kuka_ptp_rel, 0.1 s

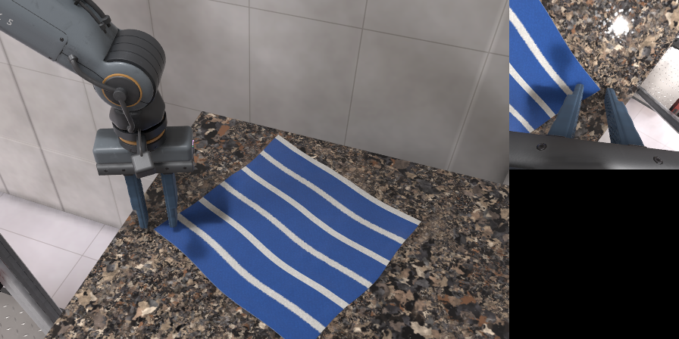R joints -16 13 115 0 52 83, 538 138 937, 0 0 -100, -92 -40 0, 33. Torso joints 558. Camera 871 -330 1601, -25 66 -71, 94 35 0

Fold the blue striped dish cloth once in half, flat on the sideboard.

PTP_REL {A1 0.00, A2 0.17, A3 0.10, A4 0.00, A5 -0.26, A6 0.00}
